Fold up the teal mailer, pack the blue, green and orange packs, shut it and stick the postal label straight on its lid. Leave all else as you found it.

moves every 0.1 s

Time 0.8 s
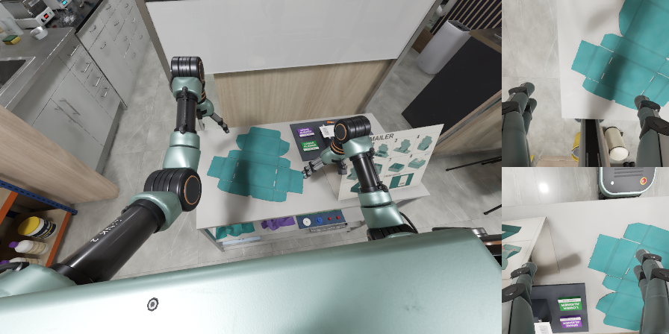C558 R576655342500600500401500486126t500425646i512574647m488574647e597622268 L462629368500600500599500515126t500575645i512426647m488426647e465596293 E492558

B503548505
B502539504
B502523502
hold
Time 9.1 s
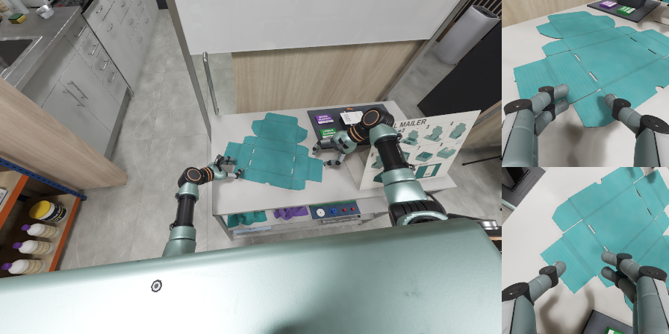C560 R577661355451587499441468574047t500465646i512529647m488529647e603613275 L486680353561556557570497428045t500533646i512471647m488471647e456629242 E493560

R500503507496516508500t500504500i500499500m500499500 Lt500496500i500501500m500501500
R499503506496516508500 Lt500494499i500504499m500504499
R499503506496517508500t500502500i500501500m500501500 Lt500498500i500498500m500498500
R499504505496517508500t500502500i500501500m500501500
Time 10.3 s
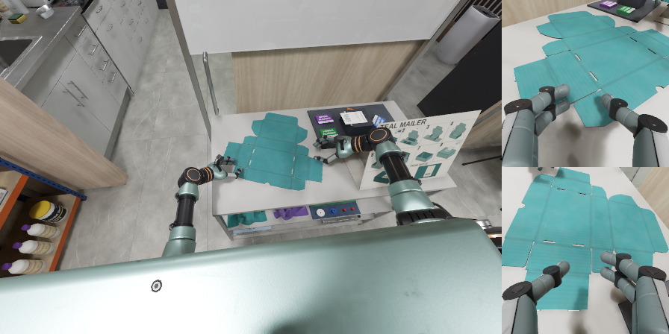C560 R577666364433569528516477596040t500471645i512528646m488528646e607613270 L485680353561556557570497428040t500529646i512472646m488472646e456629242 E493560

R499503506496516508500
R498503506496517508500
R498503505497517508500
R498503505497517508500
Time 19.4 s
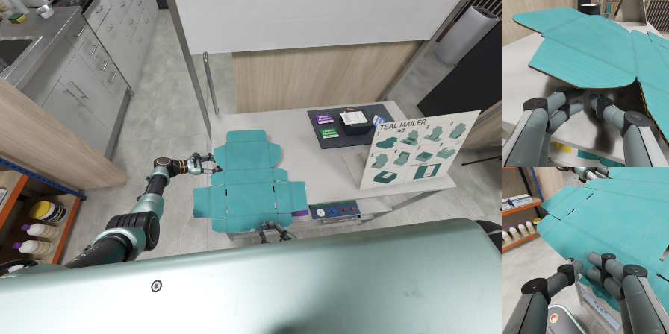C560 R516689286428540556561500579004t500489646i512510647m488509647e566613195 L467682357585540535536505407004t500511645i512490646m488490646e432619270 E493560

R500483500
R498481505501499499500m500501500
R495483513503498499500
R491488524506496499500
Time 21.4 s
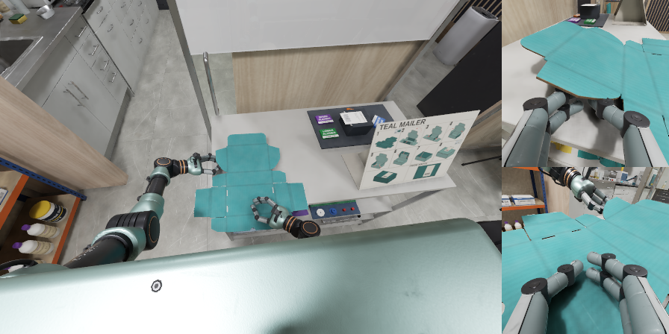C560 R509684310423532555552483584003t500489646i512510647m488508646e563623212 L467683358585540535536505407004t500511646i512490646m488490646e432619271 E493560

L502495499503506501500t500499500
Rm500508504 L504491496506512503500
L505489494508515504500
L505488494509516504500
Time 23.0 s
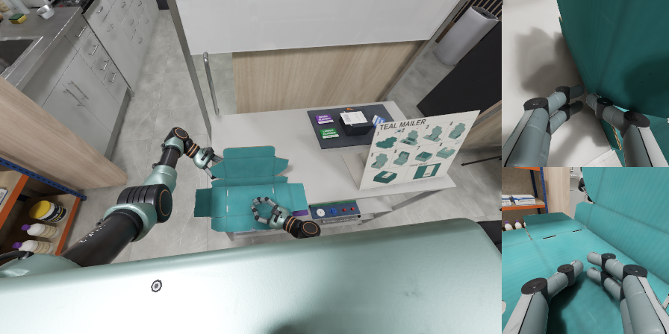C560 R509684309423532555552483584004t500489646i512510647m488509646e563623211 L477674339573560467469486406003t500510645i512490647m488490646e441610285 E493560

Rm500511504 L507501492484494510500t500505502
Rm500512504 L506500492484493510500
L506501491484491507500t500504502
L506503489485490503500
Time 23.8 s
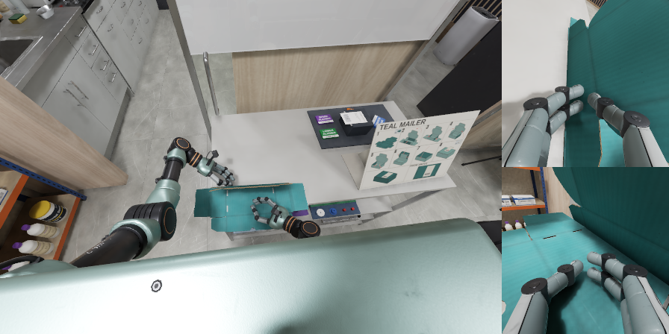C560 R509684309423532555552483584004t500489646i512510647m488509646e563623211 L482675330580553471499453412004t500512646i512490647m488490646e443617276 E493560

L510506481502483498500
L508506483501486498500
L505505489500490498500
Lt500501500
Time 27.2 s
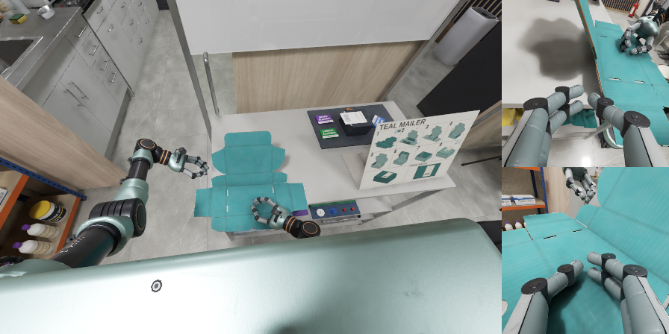C560 R509684309423532555552483584004t500489646i512510647m488510647e563623212 L453675344583556495503486401004t500511645i512490647m488490647e425613277 E493560

R505496490498501501500 L500501485505504498500
R511487479497502504500 L500502468510508495500
R517487466498504509500m500503500 L503503458513509494500
R522495455498505513500m500492497 L509501457513509493500
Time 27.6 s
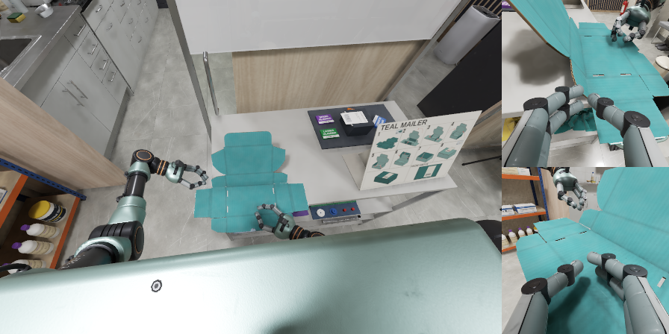C560 R514681298422528557556490582009t500489646i512510647m488520650e567618202 L454676331586551494492500400004t500511645i512490647m488490647e424620263 E493560

R524501453498505514500m500490496 L517502461513509494500
R525503454498505515500m500492497 L525504468512509494500
R522505458498506515500 L533504481510508494500
R518508462496506514500 L539503491509507495500
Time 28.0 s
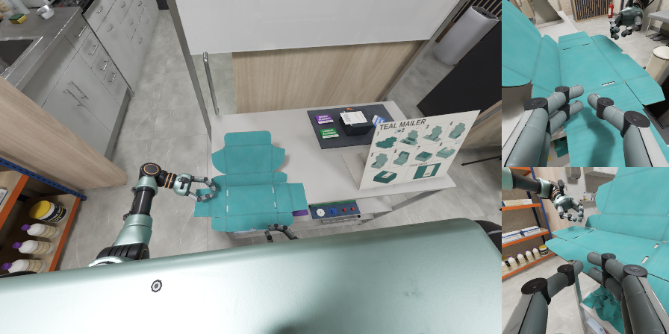C560 R524682280423513562563506577005t500489646i512510647m488511647e574612196 L465677320589545491481518404004t500511645i512490647m488490647e428626252 E493560

R507514475492503513500m500499500 L543502497508506496500
R496520490488500512500m500499500 L544502498508505496500
R487524500486498512500 L543502500508505496500
R484525504486498511500 L542503501507505497500
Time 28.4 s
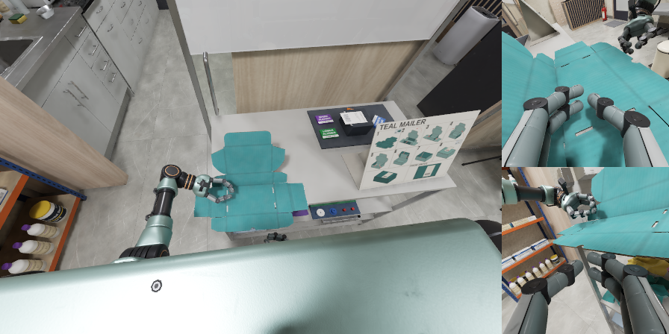C560 R521691276421510560560531574005t500489646i512510647m488510647e572615200 L484678320590541489475531408004t500511645i512490647m488490647e439628252 E493560

R483521516489498508500 L542508503505504498500
R484514525492499505500 L538511505
R490507518 L523508504
hold
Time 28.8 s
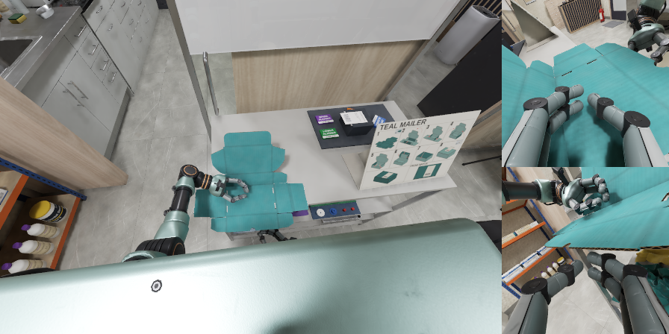C560 R516696283420510558557542571005t500489646i512510647m488510647e568622209 L497682321591540487473534410004t500511645i512490647m488490647e449626255 E493560

R499500499
R500499499500500500500 L499499498
R500499499
hold
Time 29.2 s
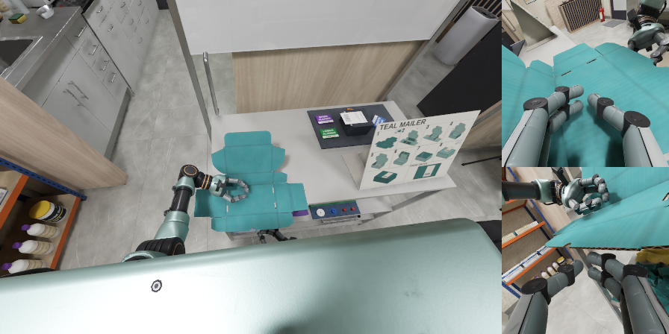C560 R516696283420510558557542571005t500489646i512510647m488510647e568622209 L497682321591540488473534410004t500511645i512490647m488490647e449627256 E493560

hold
L500499499
L499498499
hold
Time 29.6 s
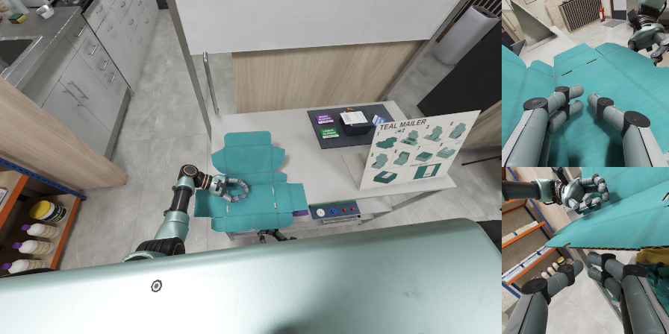C560 R516696283420511558557542571005t500489646i512510647m488510647e568622209 L496681321591541488473534410004t500511645i512490647m488490647e449627255 E493560

hold
hold
R498496506 L501507499
R496494512 L501514499
R497495509 L500514499
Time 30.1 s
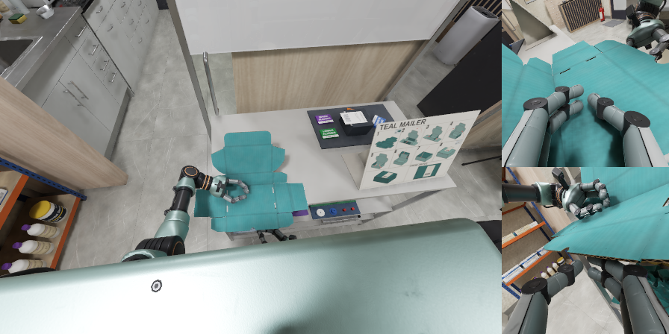C560 R515695286420510558557542571005t500489646i512510647m488510647e568622210 L497684321591540488473534410004t500511645i512490647m488490647e448626257 E493560

R499496502 L500510499
R499487497499501498500 L499508498
R498476497497502496500 L499508498m500499501
R498470501496504495500
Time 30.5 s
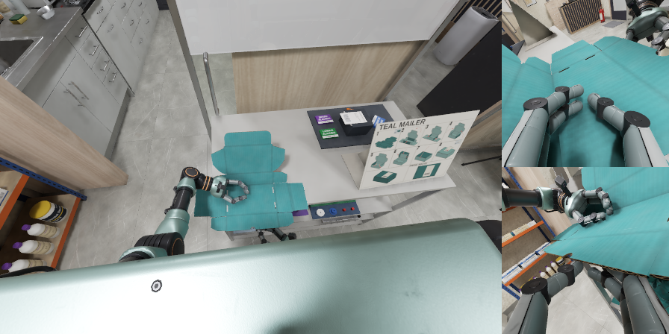C560 R515690286421514559559542569006t500489646i512513648m488510647e567618204 L497685322591539488473535410005t500511645i512490647m488489646e448626259 E493560

R497470507496506496500i500497499
R496472514497508495500i500495498 Lm500501501
R496475521499508495500i500494498 L500510499499500502500
R496480527500506494500i500493498 L500511499
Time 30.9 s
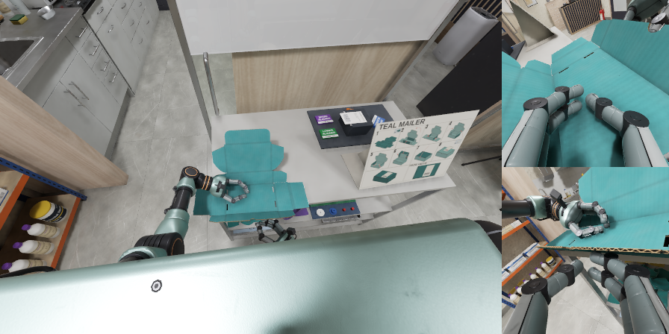C560 R514681290427523565568541561006t500489646i512514648m488510647e563612195 L497685322591539488473535410002t500509644i512490647m488488646e448626260 E493560

R496486531501504492500i500494498 Lt500504502
R497493532505500490500 Lm500505500
R498499530508496488500i500501501 Lm500508498
R499504524507495489500i500504502 Lm500509498
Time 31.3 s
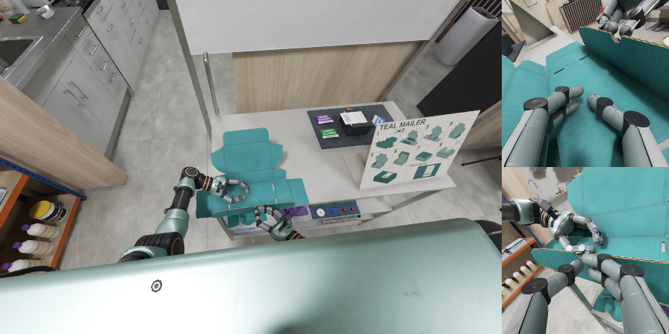C560 R513676302433529568574526562001t500489646i512504644m488509646e559614197 L497686322591539488473536411006t500511645i512490647m488485648e448626259 E493560

R499506519505496492500i500506503 Lm500510497
R499504511i500505502 Lm500511497
R499502505m500506503 Lm500512496
R500498494498502504500m500508504 Lm500513496
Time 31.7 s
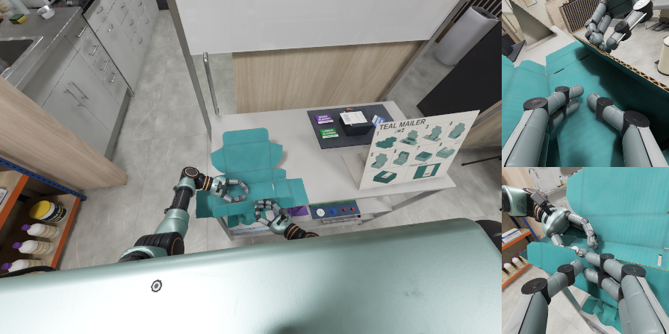C560 R512677306433531567574518565001t500489646i512508646m488505644e559616201 L497686322591539488473536411006t500511645i512490647m488485648e448626259 E493560

R500496484495505508500i500502501m500509504 Lm500514496
R501498478493505510500i500503501m500508503 Lt500502501m500514495
R501501477493503511500m500503501 Lt500502501m500515495
R502504477496500510500m500499499 Lm500515494
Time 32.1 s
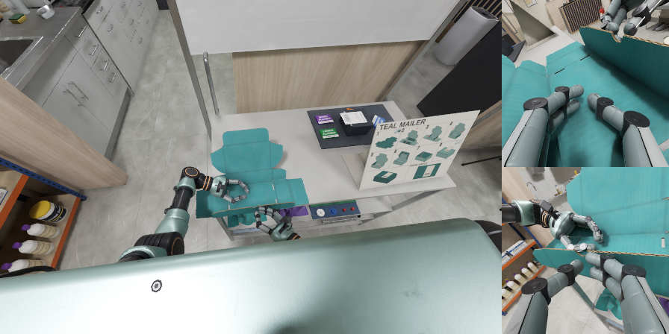C560 R513676298433528569574534558005t500489646i512509646m488513648e559612195 L497686322591539488473536411006t500511646i512490647m488486648e448626259 E493560

R502507478499497508500m500497499 Lm500516494
R503510480500495506500m500497499 Lm500517493
R507510482501495504500t500496500i500505500m500502499 Lm500517493
R522506486501497502500t500491500i500509500m500508500 L500507496m500518493
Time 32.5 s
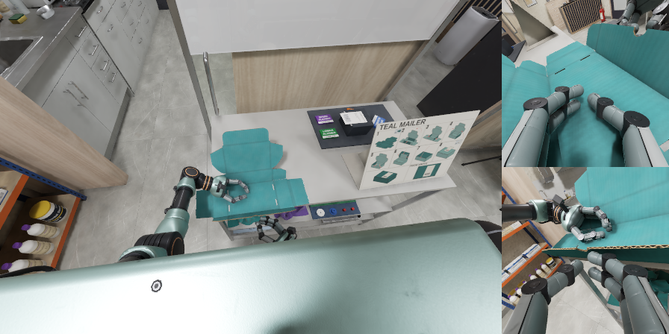C560 R514679289427522565567541562006t500488646i512512647m488511647e564611194 L497686322591539488473536411006t500511646i512490647m488486648e448625259 E493560

R539501491i500507500m500508500 Lm500518493
R548498497i500505500m500506500 Lm500518492
R549498501 L500506496m500519492
R548498504 L499500495
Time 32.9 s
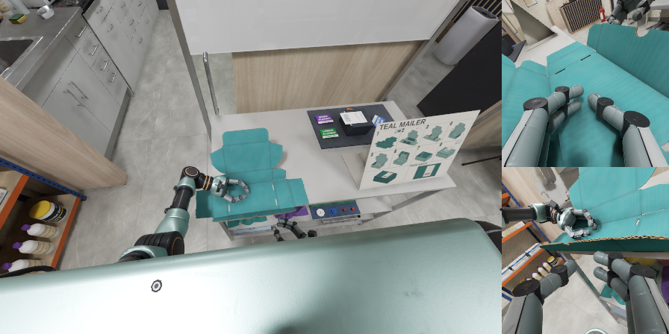C560 R530679287426521564566541563021t500480646i512519647m488518647e583609195 L497685322591539489473536411006t500512646i512490647m488487648e448625259 E493560

R548498504 L500494494498499501500m500519492
R548498504 L503493493498495501500t500499500m500514493
R546498504501499500500t500497500i500503500m500504500 L506494492499490500500m500503499
R529498509504494497500t500488500i500512500m500512500 L509496490500487500500t500498499m500490505
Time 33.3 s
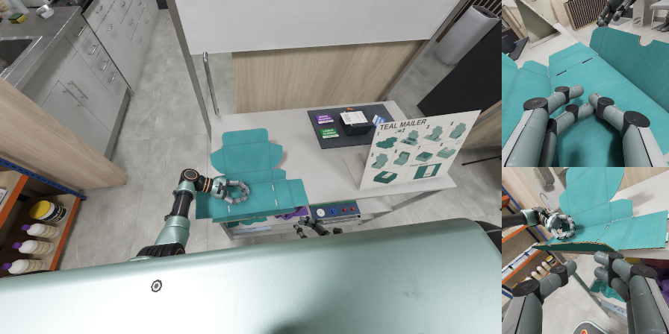C560 R551678288426521563566541563022t500480646i512519647m488519647e602604201 L498683320591541492477534409000t500513646i512490647m488504640e450628250 E493560

R512499515507489494500t500486500i500513500m500513500 L509498489500486500500m500487506
R503500519508486492500m500510500 L505499493500491500500m500488504
R502500520508485492500 Lm500493502
R501500522508485492500 L499500501500499499500
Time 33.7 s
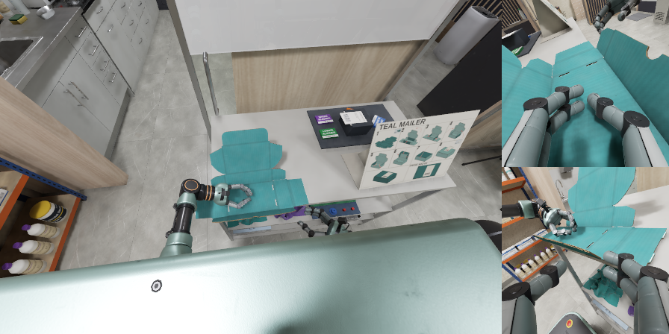C560 R557678296417523550555527579049t500466646i512532647m488532647e608607212 L500683318591541507491534406003t500511646i512490647m488491646e453630241 E493560

R501500524507485492500
R499501533505488494500
R498501543504492496500
R496501548504493496500
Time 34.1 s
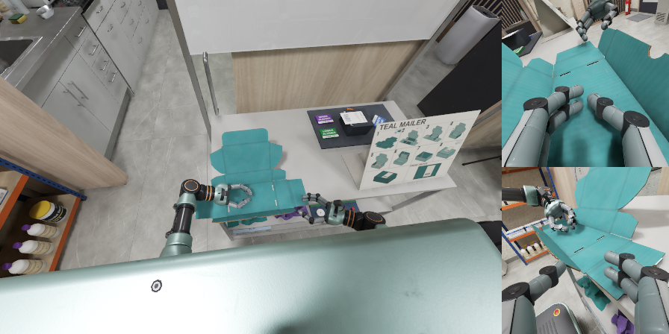C560 R557679310411526537542515590050t500466646i512532647m488532647e607614226 L500683317591540507492534406004t500511645i512490647m488490646e453630240 E493560

R495502549504493496500 L499499499
R495502550503493496500
R495502549503493496500
R495501549504494496500
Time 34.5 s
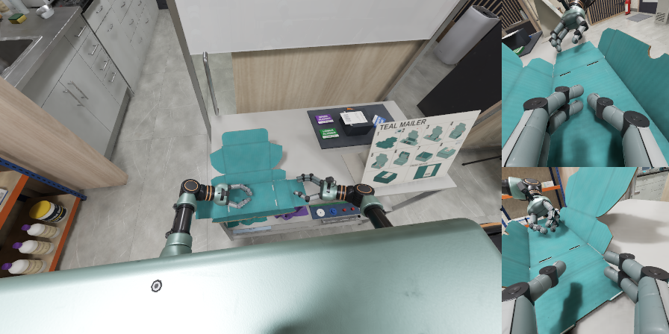C560 R555680331409529528532508594050t500466646i512533647m488533647e600621248 L500683317591540507492534406004t500511645i512490647m488490646e453630240 E493560

R496502548504494496500
R496502547503494495500
R495501544503494496500
R485502532503495497500
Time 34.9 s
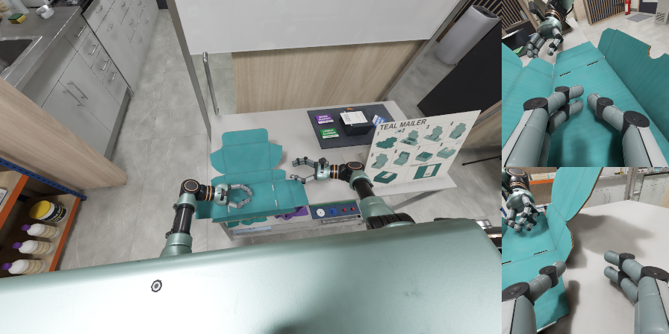C560 R553682349408532523525503597050t500466646i512533647m488533647e591620273 L500683317591540507492534406004t500511645i512490647m488490646e453630239 E493560

R472504516502497498500
R475504503500499498500
R488501499
hold
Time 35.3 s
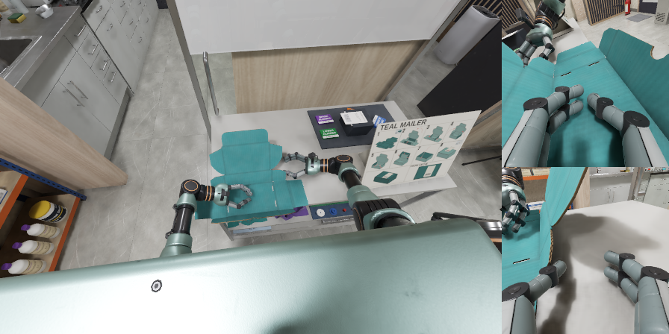C560 R545683356408534519521500598050t500466646i512533647m488533647e585620279 L501683317591540507492534406004t500511645i512490647m488490646e453630239 E493560

hold
R501489503500501495500t500502500i500497500m500498500 L493487499498498500500t500502500i500499500m500498500
R502479506499502492500t500503499i500497499 L484476497496496500500t500510500i500490500m500490500
R504480503494504494500t500511497i500491498m500492498 L471481494492493499500t500518500i500482500m500482500
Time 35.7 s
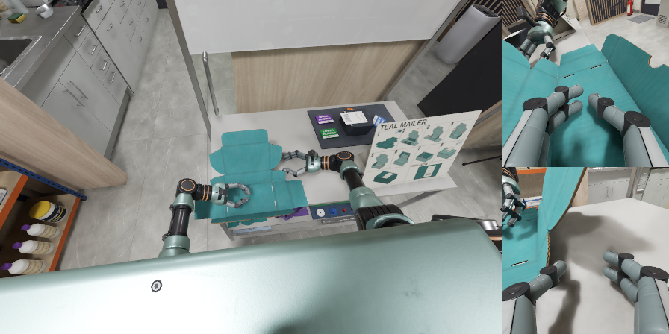C560 R545680357411540520522500598047t500467646i512531647m488532647e587621274 L497678316591541508495531405009t500514646i512488647m488488646e452630236 E493560

R507490498488507499500t500502500i500498500m500498500 L460493492488490498500i500484500
R508496497486508502500t500508499i500493499m500493499 L455499493487488498500
R508497497485508502500t500498501i500501500m500501500 L455500494487488498500
R507497495485507502500i500501500 L455500494487488498500
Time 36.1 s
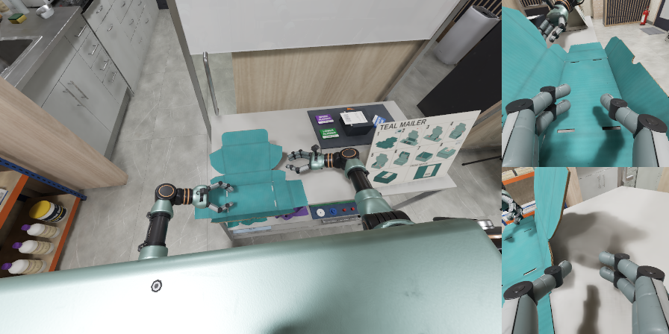C560 R549677357413544521532519593035t500474645i512525646m488526646e591621271 L480676314590541516511513402039t500529646i512472647m488472647e438630229 E493560

R506498491485508501500t500497501m500502501 L455500492487488498500
R503498485485508500500 L456499492487488499500
R501497480485508499500 L457499493487488499500
R499497477485507498500 L464499498487488498500
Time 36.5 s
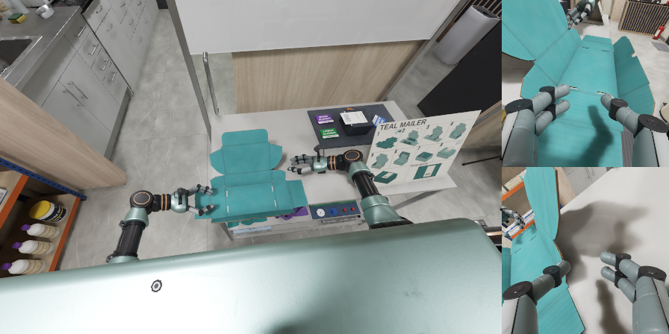C560 R551676351415549521543539582040t500471645i512527646m488528647e594622264 L460676312587543524529493405040t500529646i512472647m488472646e423627223 E493560

R497498476485507498500 L475500504487488498500
R497501478487507498500 L486500510487488499500
R499504482490505499500 L496499513487488499500
R500510487494503500500 L500498515487488499500
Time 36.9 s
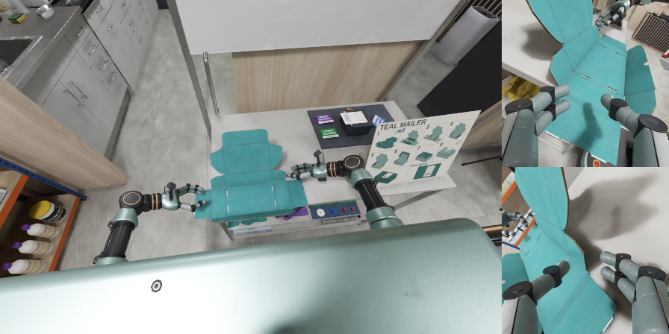C560 R550677342419555519551552568040t500471645i512527646m488528647e597622255 L453677316583546530545474415040t500529646i512472647m488472646e418626224 E493560

R500514493498501500500 L502498516487488499500
R500509497 L501499517487488499500
L501499517487488499500
Rm500501500 L501499516487488499500
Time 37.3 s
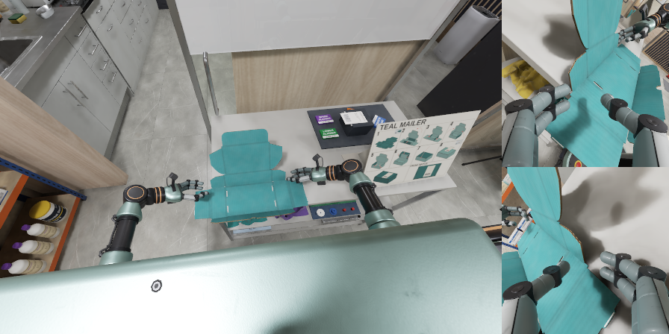C560 R550681341419556519552553567039t500471645i512527646m488527647e596623254 L453677322579551534557459429040t500529646i512472647m488472646e421627227 E493560

L502499515488488499500
L501502512490490499500
Rm500502500 L501506508493493499500
L501512503496496500500
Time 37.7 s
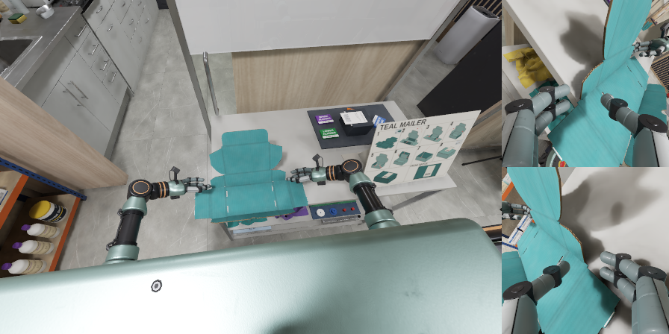C560 R550681341419556519552553567039t500471645i512527646m488527647e596623254 L454678328574555538566447446040t500529646i512472647m488472646e424628230 E493560

R500500498 L500515497499499500500
R500500495 L501510493
R501500492m500503500 L501503491
R501499492 L501500493
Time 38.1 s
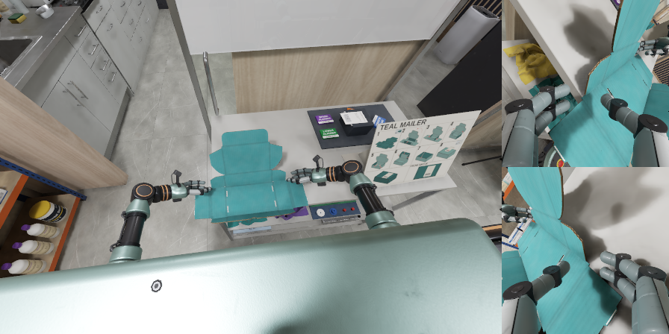C560 R550681339419556519552553567039t500471645i512527646m488527646e597623253 L454682327574556538567446449040t500529646i512472647m488472646e425628229 E493560

R501500494 L500499496
R501500496m500502501 L500499497
R501500496m500502501 L500500497
R501500494 L501500496
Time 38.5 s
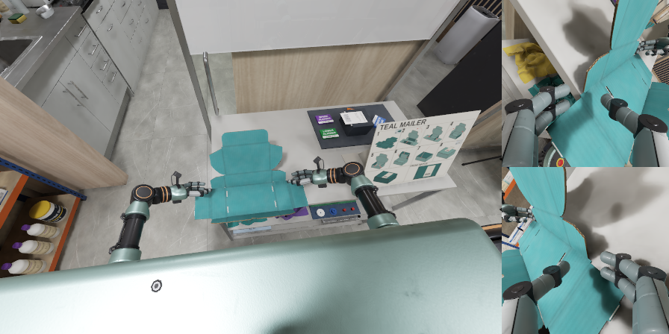C560 R550681338419556519552553567040t500471645i512527646m488528646e598622251 L454683326574556538567446449040t500529646i512472647m488472647e425628228 E493560

R501500494 L501499496
R501500494 L501499496
hold
L500499499
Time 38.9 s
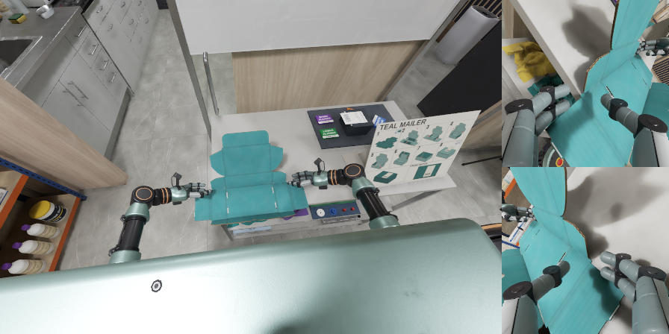C560 R551681336419556519552553567040t500471645i512527646m488528646e598622250 L455683325574556538567446449040t500529646i512472647m488472647e425628227 E493560

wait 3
R500500498m500503501
L500498498
hold
hold
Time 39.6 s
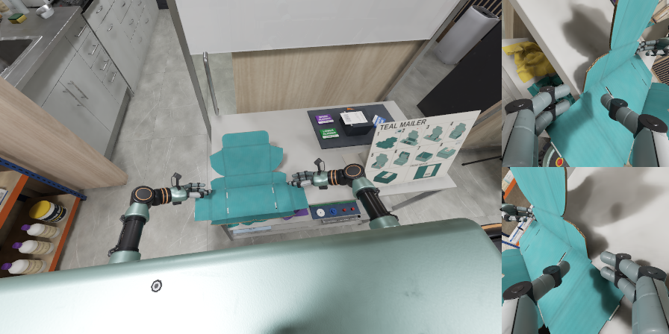C560 R551681336419556519552553567040t500471645i512527646m488528647e599622250 L455682324574556538567446449040t500529646i512472647m488472647e425628227 E493560

hold
R501486503t500505500i500496500m500495500 L498487500501501500500t500495500i500505500m500505500
R503474507500500500500t500496500i500505500m500505500 L496476501503503501500
R504481507506497501500t500493500i500507500m500506499 L497480498508507501500t500495500i500505500m500505500
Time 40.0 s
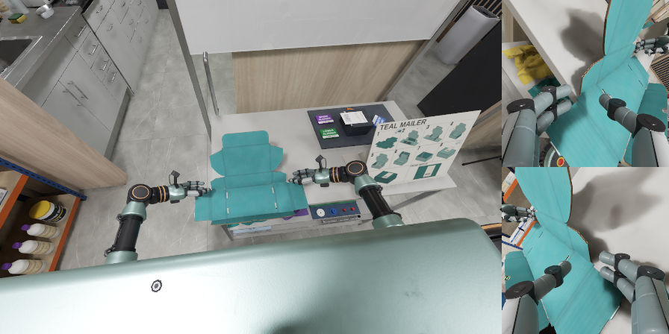C560 R551676337419556519552553567037t500473645i512526646m488527647e601621250 L454677325574555538566448446034t500526645i512475647m488475646e422627226 E493560

R504497503511494502500 L500492494511510501500t500495500i500505500m500505500
R503505502514492503500 L501499491513511501500t500495500i500505500m500505500
R503506503515491503500 L501500490514512501500t500495500i500505500m500505500
R503506504515491502500 L502501490514512502500t500495500i500505500m500505500
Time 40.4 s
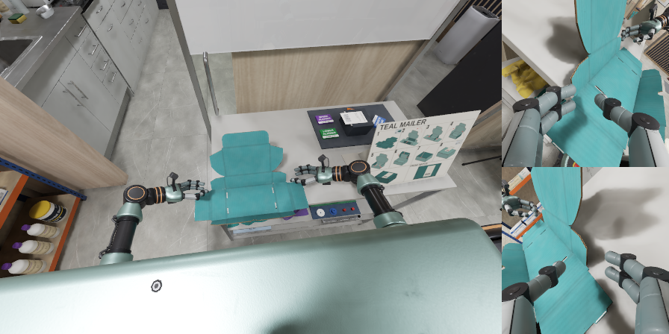C560 R553676339415549519542541581052t500465645i512533646m488534646e600621253 L454675322579550535557461428022t500520645i512480647m488480646e421627225 E493560

R502505506514492502500 L502501490514512502500t500495500i500505500m500505500
R501506510514492502500 L502501490514512502500t500495500i500505500m500505500
R500506516515492502500 L501500489514512501500t500495500i500506500m500505500
R498506524515491502500 L502501490514512501500t500496500i500505500m500505500
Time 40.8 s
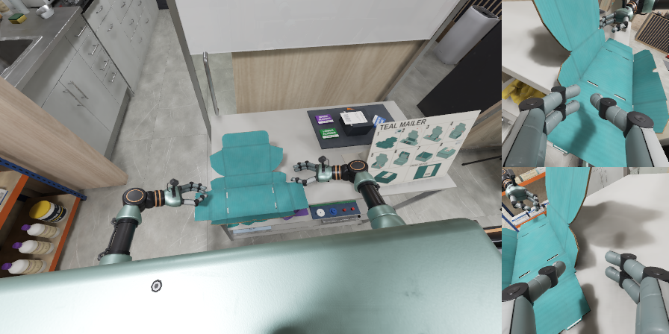C560 R553679344411542519530523592052t500465645i512534646m488534646e596621261 L455676318584546531544479412011t500514645i512486647m488486647e420626225 E493560

R496506528514492502500 L502501492513511502500t500498499i500502499m500502499
R495505526512493502500 L502500494511510502500t500492497i500506498m500506498
R495504521510494501500 L503500494510509501500t500498499i500502499m500501499
R493503517509495500500 L505500494509508501500t500495498i500505498m500504499
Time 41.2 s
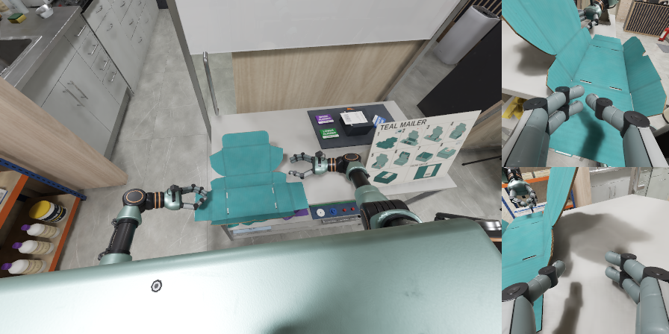C560 R552681354408536516520508598052t500465645i512534646m488534646e589618280 L456676315586543526531494405001t500509644i512491646m488490645e420626225 E493560

R483504509507496500500 L511500493510509501500t500493497i500506498m500506498
R473505501 L520501493512510501500
R480504498501499500500 L532502496512510501500t500496499m500503499
R493500498 L542501500511509502500t500507503i500495502m500496502
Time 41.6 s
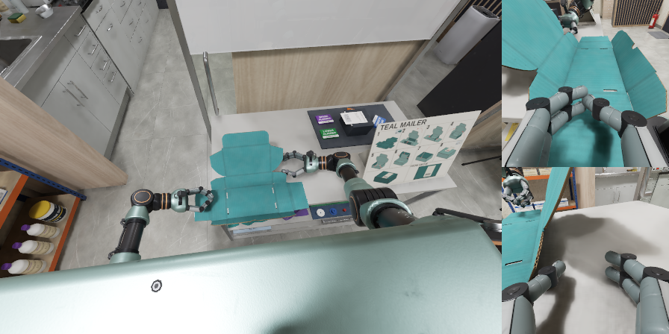C560 R543683357407534514515500599052t500465645i512534646m488534646e583616286 L465677312589541520516512402000t500504642i512495644m488494644e427628226 E493560

R500499499 L547501503510509502500
L548501503510509502500t500506503m500496502
L546501503510509502500
L545503503510508501500
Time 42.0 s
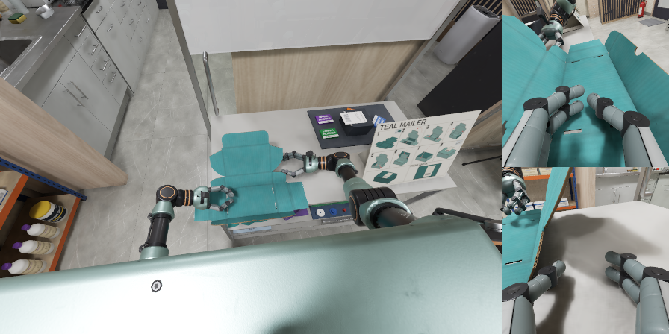C560 R543684357407534514515500599052t500465645i512534646m488534646e583616286 L482678314590541515504526403003t500511645i512491646m488491646e442630230 E493560

L543509503507506501500
L538514503
L523510501501501500500
hold
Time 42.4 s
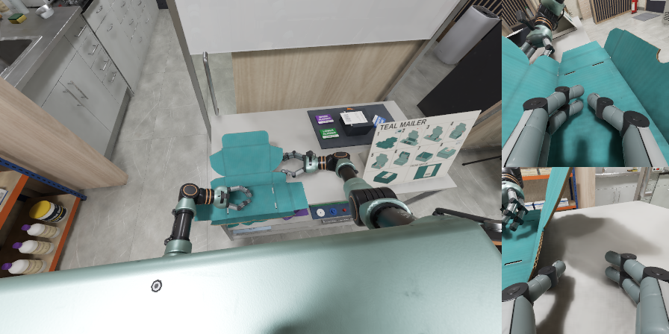C560 R543684357407534515515500599052t500465645i512534646m488534646e583617286 L501683315591540511497534406004t500511646i512490646m488490646e454630235 E493560

L499500499
hold
hold
hold
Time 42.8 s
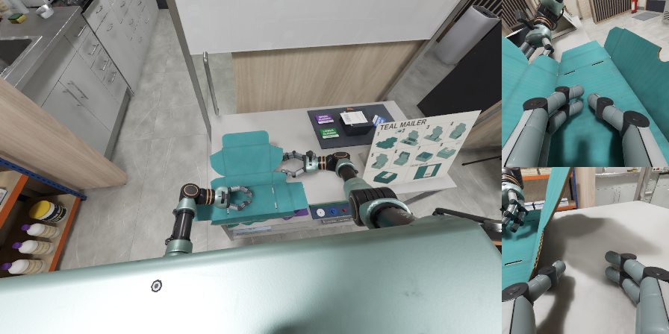C560 R543683357407534514515500599052t500465645i512534646m488534646e583617286 L501683315591540511497534406004t500511646i512490646m488490646e454630235 E493560

L500504499
L499509499
L499510499
R499498497500499500500 L499507499
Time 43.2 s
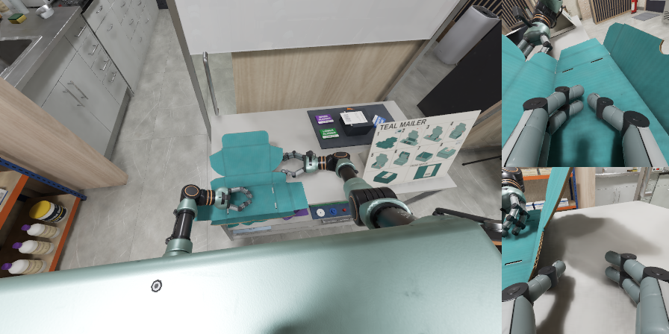C560 R543683357407534515515500599052t500465645i512534646m488534646e583616286 L501685316591540511497534406004t500511646i512490646m488491646e453630236 E493560

R495494488500494500500 L499507499
R491491478500487500500
R488491472500483500500 Lm500500501
R484493474500482500500
